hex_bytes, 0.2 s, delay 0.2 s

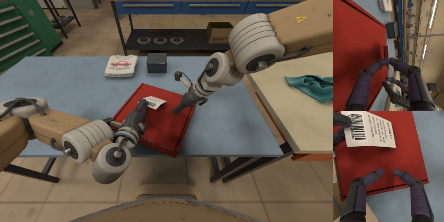R 45 382 312, -36 90 26, 61 2 80, 21, tips 0 -19 146, 0 19 146. L -74 353 297, 18 31 93, 13 -95 28, 0, tips 0 7 145, 0 -5 145. Base. Head 0 52. Camera 486, 0 79 61, 100 0 0

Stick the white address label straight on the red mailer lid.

83980082B85A83C723D4F8008008008008008007C97C57F87E17F2800FFF800800800800800800800800800800800
